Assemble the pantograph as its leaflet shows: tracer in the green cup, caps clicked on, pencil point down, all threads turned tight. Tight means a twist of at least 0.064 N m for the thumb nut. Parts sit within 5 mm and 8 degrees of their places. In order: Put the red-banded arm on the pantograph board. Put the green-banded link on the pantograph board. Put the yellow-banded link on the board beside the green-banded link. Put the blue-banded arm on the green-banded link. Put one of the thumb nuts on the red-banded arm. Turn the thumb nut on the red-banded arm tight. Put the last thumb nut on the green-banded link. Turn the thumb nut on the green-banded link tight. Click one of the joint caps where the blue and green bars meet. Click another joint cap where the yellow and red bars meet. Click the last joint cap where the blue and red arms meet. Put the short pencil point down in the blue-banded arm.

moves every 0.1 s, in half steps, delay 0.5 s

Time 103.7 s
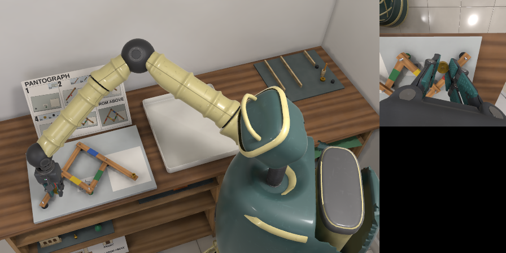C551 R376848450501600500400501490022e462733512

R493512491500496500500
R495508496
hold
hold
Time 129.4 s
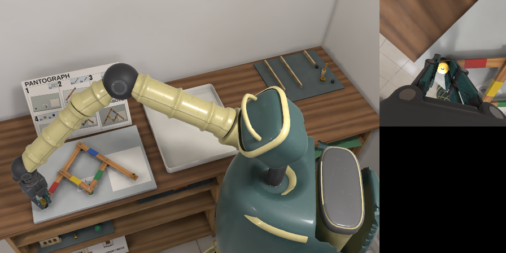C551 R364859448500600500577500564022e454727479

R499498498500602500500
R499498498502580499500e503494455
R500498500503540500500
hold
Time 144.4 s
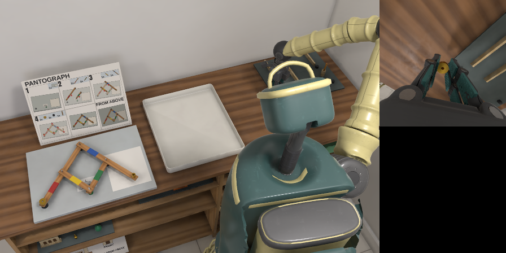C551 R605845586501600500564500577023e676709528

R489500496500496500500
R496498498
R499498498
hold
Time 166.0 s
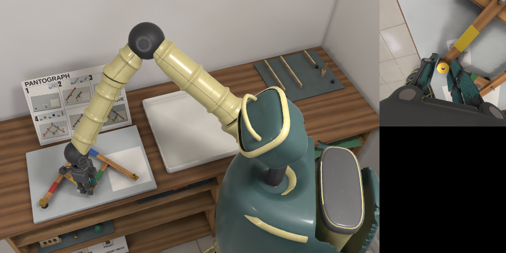C551 R407856462500600500499500600033e474711512

R500500500500396500500e505538539
R500500500500396500500
R500500500500396500500e506536534
R502500499500396500500
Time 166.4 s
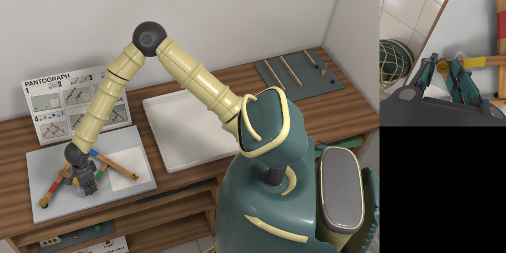C551 R407856463499600500435500576033e475718521

R500500500500396500500e504532528
R500500500500396500500
R500500500500396500500e503532523
R502500499500398500500
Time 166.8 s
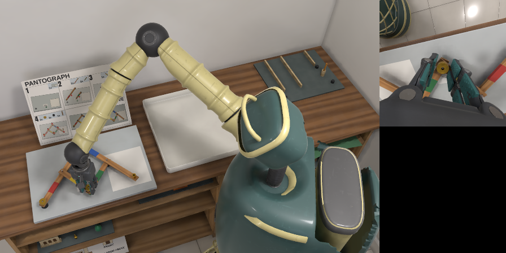C551 R407856462500600500400500497033e476728531

R499500498500428500500
hold
R502500499500494500500
R502500499500500500481
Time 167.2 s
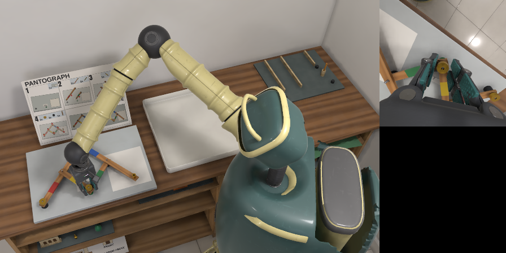C551 R407856463500600500432500427033e477734537

hold
hold
hold
hold
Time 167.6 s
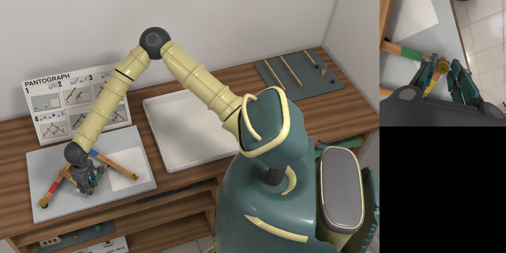C551 R407856462500600500468500405033e477736538

R500498500500530500500e502496499
R500500500500572500500e498488491
R500500500500596500500
R499500498501602502500e497472480
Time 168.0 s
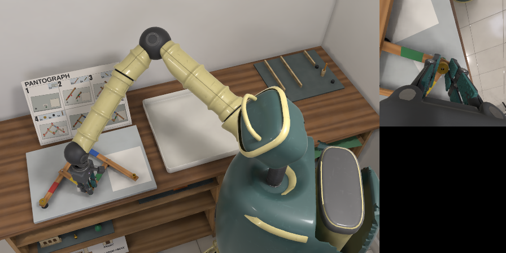C551 R407856463500600500468500405023e477736538

R499500498501602502500
R500498500500602500500e497472477
R500500500500602500500
R500500497500604500500e495468471
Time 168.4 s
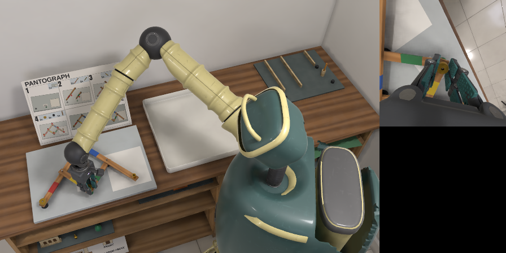C551 R407857463500600500437500422022e477733536

R502498499500606500500
R500500500500606500500e496464465
R500500500500606500500
R499500498500606500500e496462455
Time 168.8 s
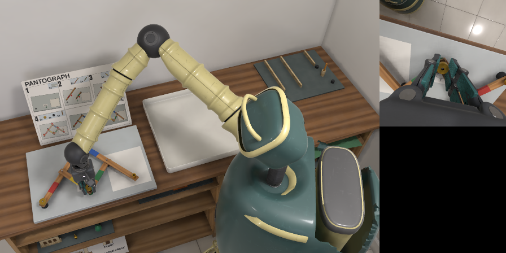C551 R407857463500600500401500490022e476727530

R499500498500606500500
R500498500500606500500e495462448
R500498500500606500500
R500500497500608500500e495462438
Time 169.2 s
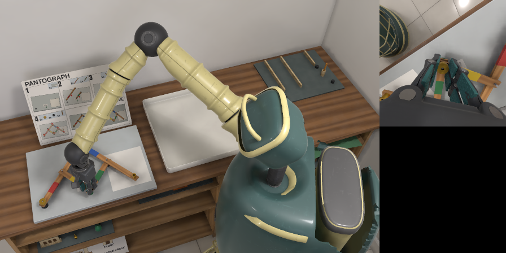C551 R407857463500600500418500557022e475721525

R500498497500606500500
R500498500500606500500e496466432
R500498500500606500500
R500498497500606500500e495470425
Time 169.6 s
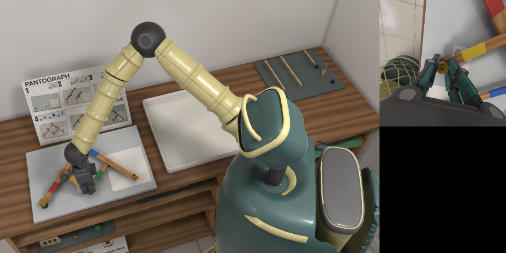C551 R407857463500600500495500600022e473710510

R500500497500606500500
R499498498501606502500e498478426
R499498498501606502500
R499498496500604500500
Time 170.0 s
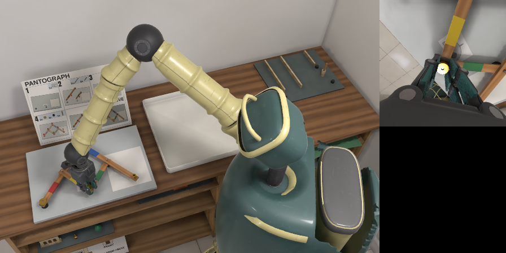C551 R407857463500600500570500572022e472703495

R499498496498604501500
R498498497500606503500e498492428
R498498497501586502500
R498498497500542500500
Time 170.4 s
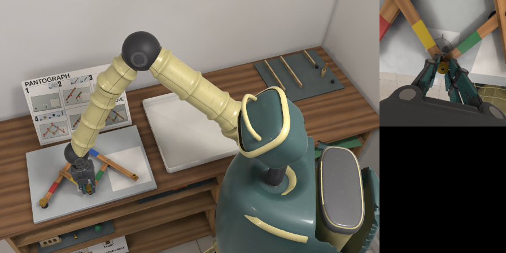C551 R408857463500600500600500508022e472699483

hold
hold
R499498498500498503511
hold
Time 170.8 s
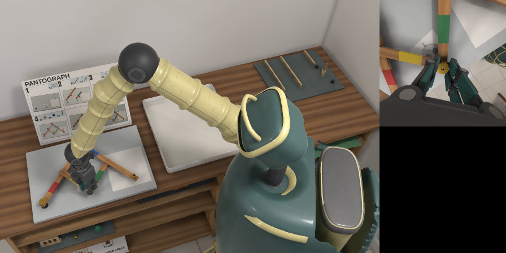C551 R408857463500600500574500433022e471697467

hold
hold
R501502502500494500500
R502500499500460500500
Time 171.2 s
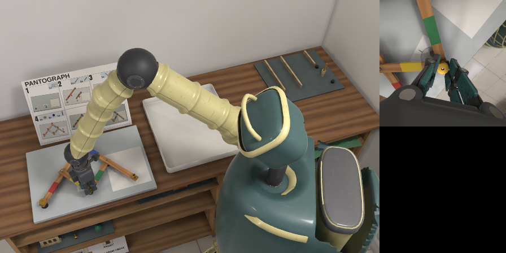C551 R408857463501600500560500420022e471697463

R502500499502418499500e501504560
R501500502502398499500
R500500503499394498500
R500500500499394498500
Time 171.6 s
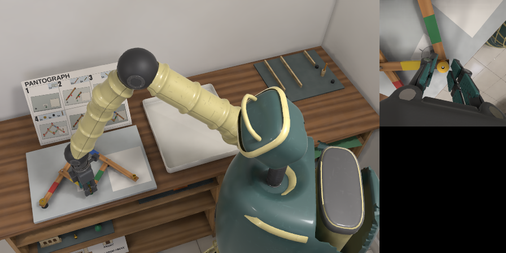C551 R407857462499600500561501421033e471696463

R500500497500394500500e504518573
R500500497500394500500
R500500500500394500500e505524578
R500500500500394500500
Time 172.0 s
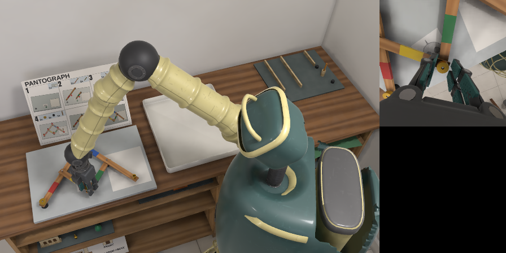C551 R407857463500600500596500470033e471698477

R500500500500394500500e506532576
R502500499500394500500
R500500500500394500500e507538571
R500500500500396500500e504542568
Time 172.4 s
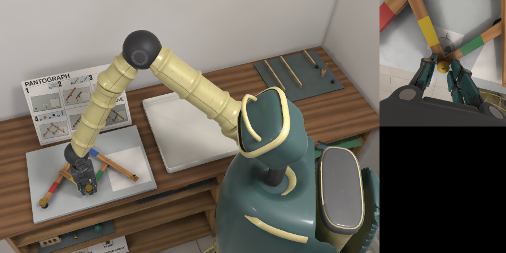C551 R407857462500600500587500550033e472702494

R500500500500396500500
R502500499500394500500e505542555
R502500499501394502500
R500500500500394500500e506540546
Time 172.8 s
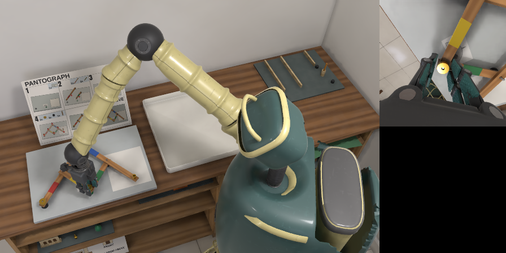C551 R407857462500600500523500597033e473710510

R499500498500394500500e504542545
R502502499500394500500
R502500499500394500500e506536534
R502500499500396500500
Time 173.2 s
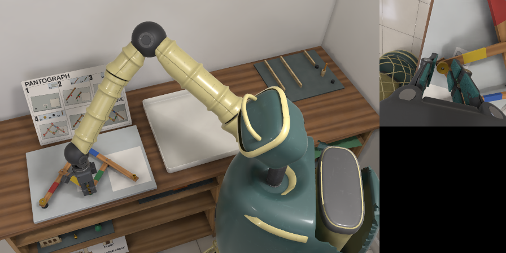C551 R407857462500600500445500584034e475718522

R500500500500398500500e504532528
R500500500500398500500
R499500498501398502500e503526520
R500500497501400502500
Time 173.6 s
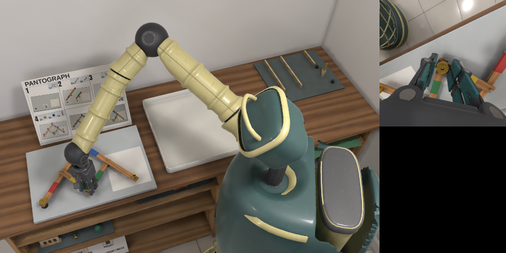C551 R407857463500600500404500527033e475725528

R500500500500400500500e503528520
R500498500500424500500
R501502502500466500500
hold
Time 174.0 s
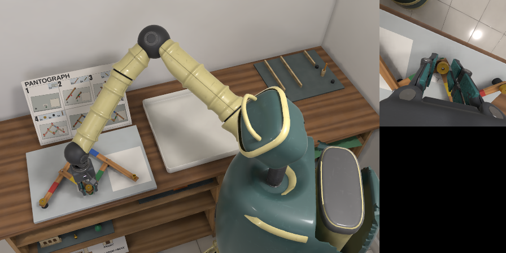C551 R407857463500600500419500442033e477733536

R500498497500500500480
hold
hold
hold
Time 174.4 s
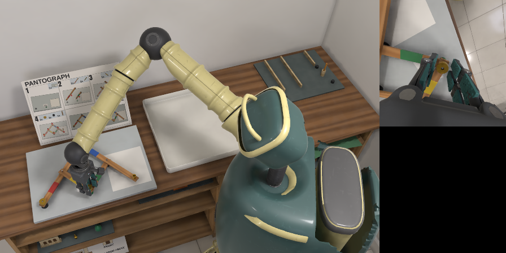C551 R407857463500600500468500405033e477737539

R500500500500502500500
R500500500500528500500e499496496
R500500500500568500500e499484488
R500500500500594500500e495478481
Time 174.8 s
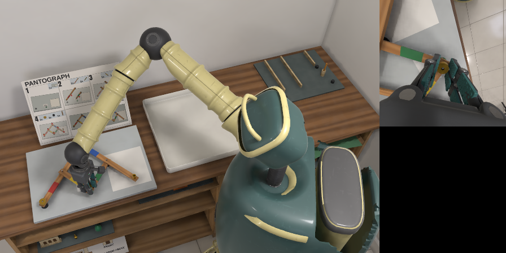C551 R407857462500600500469500405023e477737539

R502500499502602499500e495476481
R500500497500602500500
R500500500500600500500e496472475
R500500500500602500500
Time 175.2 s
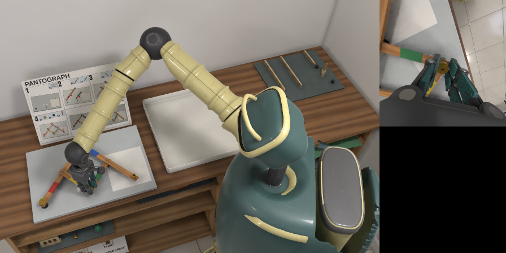C551 R407857463500600500454499411022e477735538

R500500500500604500500e496472475
R500500500500606500500
R500500500500606500500e493466465
R499500498500606500500
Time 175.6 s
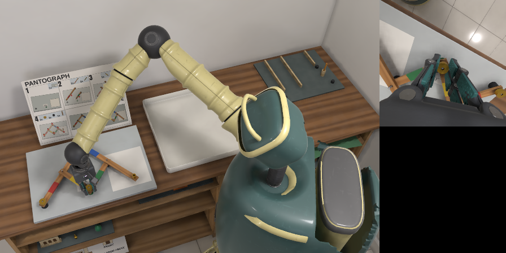C551 R407857462500600500405500469022e476730533

R500500497500606500500e495464458
R500500500500606500500
R500500500498608501500
R502500499500608500500e494462447
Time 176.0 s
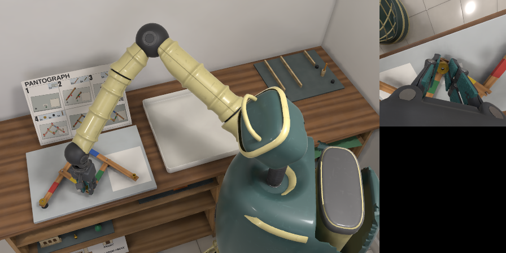C551 R407857463500600500411500546022e475722526

R502500499500606500500
R500500500498606501500
R499500498500606500500e494466434
R499500498500606500500
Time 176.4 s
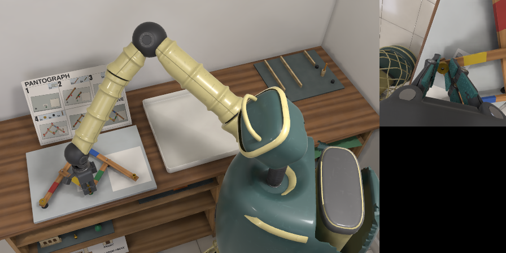C551 R407857463500600500473500596022e474714515

R499500498500606500500
R499500498500606500500e496474427
R499500498500606500500
R500498500498604501500
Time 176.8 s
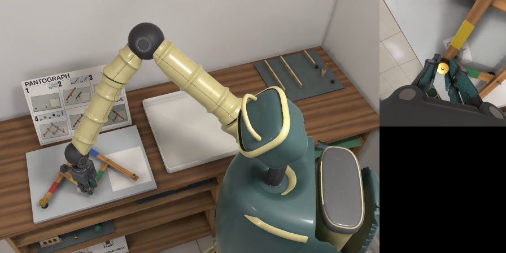C551 R408857463500600500552500585022e472706501

R499498498500604503500e496482427
R500500497500606500500
R499500498500608500500
R499498498500590500500e501494439
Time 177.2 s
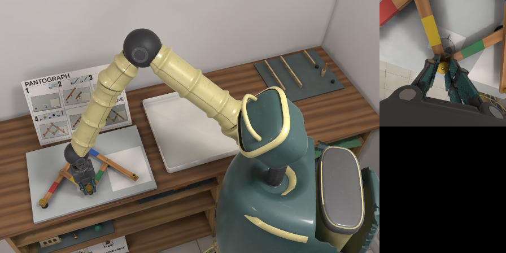C551 R407857463500600500598500520022e471700485

R499498498501548502500
hold
hold
hold
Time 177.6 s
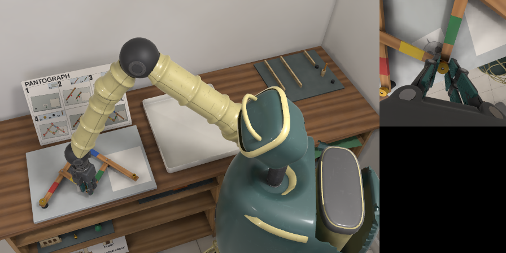C551 R408857463500600500587500451022e471697473

R499498498500492500500
R500498500500486500500
hold
R499500498500496500518
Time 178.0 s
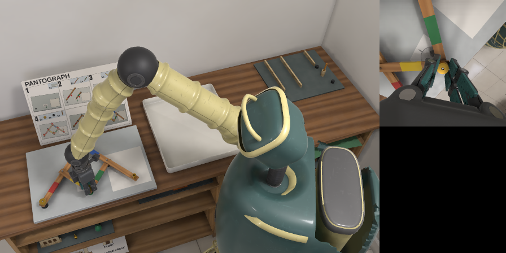C551 R408857462500600500560500420022e471697465

hold
R499500498500498500500
hold
R503498500
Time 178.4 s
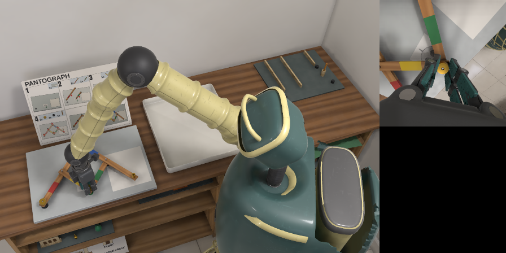C551 R407857463500600500564500424022e471697466

R502488499
R503478500
R511472511
R524474527500498500497
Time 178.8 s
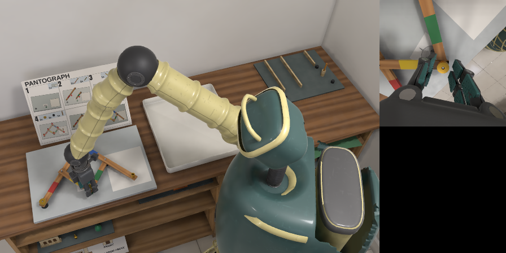C551 R407857462500600500565500424040e471697466

R541478549e530472542
R557484567500498500500e536470556
R565488574500498500500
R566490575500498500500
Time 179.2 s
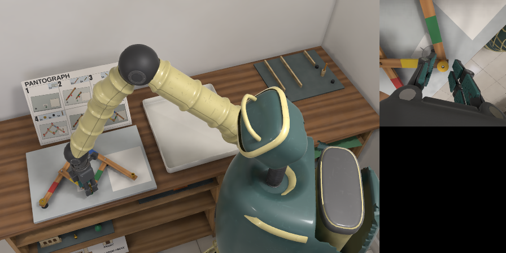C551 R408854463500600500565500424040e473694467

R566490578502496499500
R567492580e538478559
R566492578500498500500
R565492574500498500500
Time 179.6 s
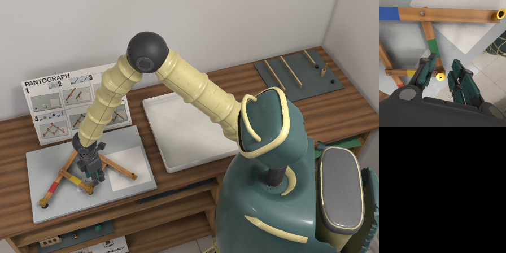C551 R418850475499600500566500425037e481687477

R558494564
R546494553502498499500
R534496540
R525498529
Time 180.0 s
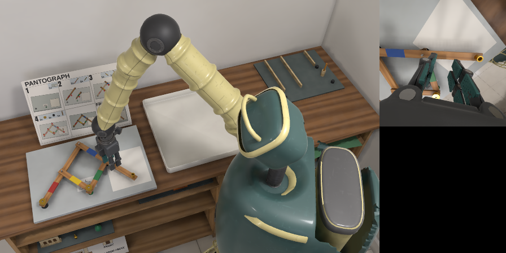C551 R431848490499600500568501427037e487684487

R515496519
R507496509
R504498502
hold
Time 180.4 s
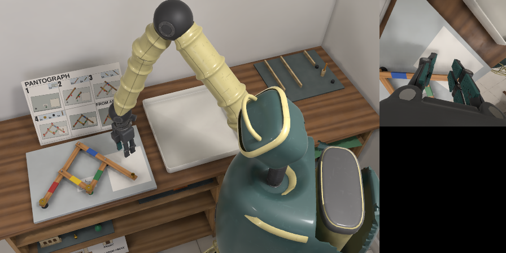C551 R444846505499600500569501428037e497680499

hold
R500500500
B500500495
B500500484
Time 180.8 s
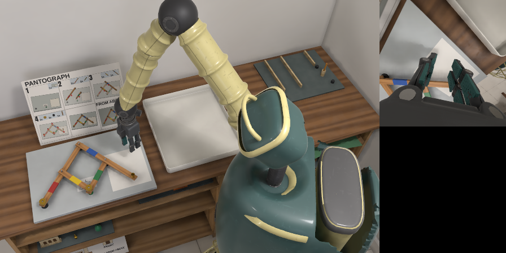C551 R447846509499600500569501428037e499679500

B500500473
B500500462
R503500500 B500500452
R503500500 B500500443
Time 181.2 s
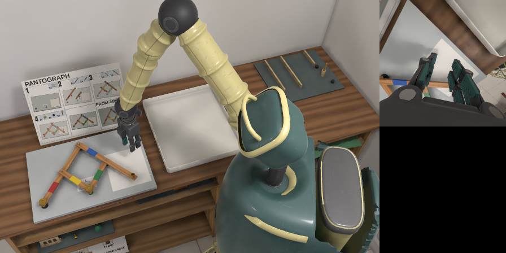C551 R448846509499600500569501428037e499679501

B500500436
R501498502 B500500431
B500500426
B500500423
